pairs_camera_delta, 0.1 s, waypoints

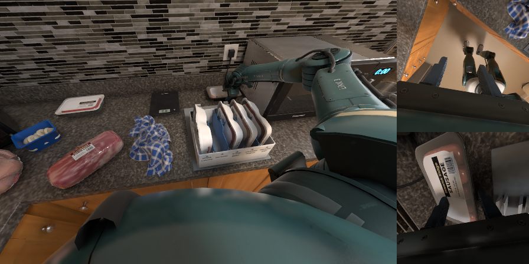R 167 -230 788, -9 13 99, 14 98 -12, 57. L -356 58 118, 0 65 76, 88 -36 31, 59. Base. Head -29 49. Camera 1407, 0 -66 -75

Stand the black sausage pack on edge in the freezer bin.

R: position x=-2 y=+4 z=+23 rotation rx=+0.5 ry=-0.3 rz=+0.3 | L: position x=+0 y=+0 z=+0 rotation rx=+0.0 ry=+0.3 rz=+0.3 | head pan=+0.6 tilt=-0.3
